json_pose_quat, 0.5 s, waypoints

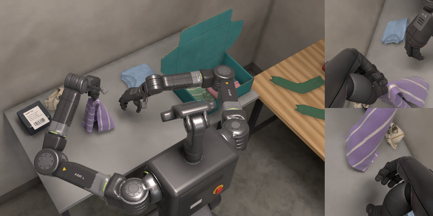R 491 -46 112, 0 0 -100, 76 64 0, 47, tips 15 16 124, 21 78 125, 4 78 125, -12 79 121, -27 81 109. L 541 98 255, 0 0 -100, -64 77 0, 0, tips 15 -36 125, 22 -49 125, 4 -48 126, -13 -47 121, -27 -49 109. Base. Camera -447 487 1560, 48 -36 -80, -57 -82 3
{"right": {"position": [0.491, -0.046, 0.112], "rotation": [0.001, 0.422, 0.907, 0.000], "gripper": 0.047, "thumb": [0.015, 0.016, 0.124], "index": [0.021, 0.078, 0.125], "middle": [0.004, 0.078, 0.125], "ring": [-0.012, 0.079, 0.121], "little": [-0.027, 0.081, 0.109]}, "left": {"position": [0.541, 0.098, 0.255], "rotation": [0.002, -0.343, 0.939, 0.001], "gripper": 0.000, "thumb": [0.015, -0.036, 0.125], "index": [0.022, -0.049, 0.125], "middle": [0.004, -0.048, 0.126], "ring": [-0.013, -0.047, 0.121], "little": [-0.027, -0.049, 0.109]}, "base": [0.000, 0.000, 0.000]}

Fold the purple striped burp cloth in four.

{"right": {"gripper": 0.048, "little": [-0.027, 0.080, 0.109]}, "left": {"thumb": [0.022, -0.083, 0.096], "index": [0.017, -0.023, 0.110], "middle": [0.005, -0.034, 0.117]}}
